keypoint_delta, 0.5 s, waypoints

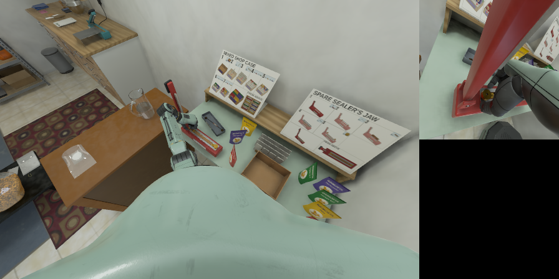R -133 808 588, 0 100 0, 95 0 30, 26, tips 19 25 148, 20 88 150, 8 52 89, -13 48 79. Camera 1644, 0 86 51, 100 0 0

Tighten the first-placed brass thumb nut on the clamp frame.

R501500501510499473488500522t500500500i500500500m500500500r500500500
